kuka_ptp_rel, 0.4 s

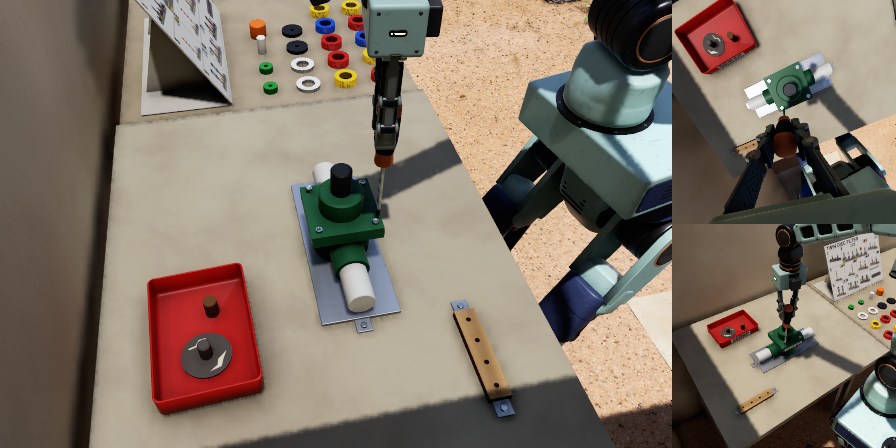R joints 12 7 14 110 -2 63 24, 434 9 268, 0 0 -100, -37 -93 0, 28. Torso joints 346. Base. Camera 726 516 717, -27 -62 -74, -92 40 1

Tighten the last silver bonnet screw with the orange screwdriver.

PTP_REL {A1 5.54, A2 -2.60, A3 -0.40, A4 2.46, A5 0.63, A6 0.28, A7 -49.27}
GRIP(0.0)
